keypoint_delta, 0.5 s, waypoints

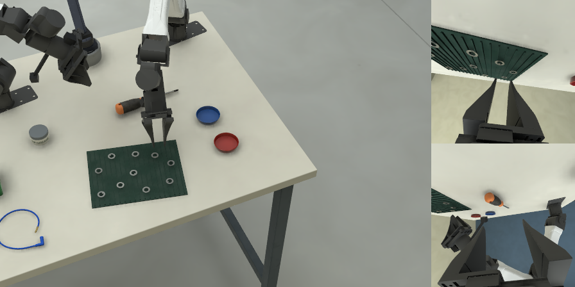R -338 1277 1427, 78 61 13, -22 8 97, 75. L -125 1347 1236, 13 72 -68, 98 1 20, 26. Camera 1398, 2 74 68, 100 -2 0

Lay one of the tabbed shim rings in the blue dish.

L486535497500499500500501501
